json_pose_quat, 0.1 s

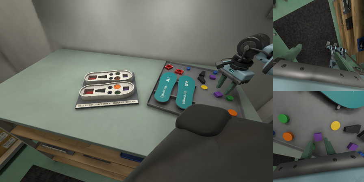R 219 -635 48, -1 1 -100, 89 -45 -1, 38. L 359 480 320, 0 0 -100, 0 -100 0, 110. Base. Head -41 44. Camera 186 -55 426, 54 -48 -69, -66 -75 0
{"right": {"position": [0.219, -0.635, 0.048], "rotation": [0.004, -0.851, -0.526, 0.001], "gripper": 0.038}, "left": {"position": [0.359, 0.480, 0.320], "rotation": [0.000, -1.000, -0.001, -0.001], "gripper": 0.110}, "base": [0.000, 0.000, 0.000], "head": [-0.724, 0.762]}

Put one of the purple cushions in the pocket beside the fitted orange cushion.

{"right": {"position": [0.219, -0.633, 0.046], "rotation": [0.004, -0.854, -0.520, 0.001]}}
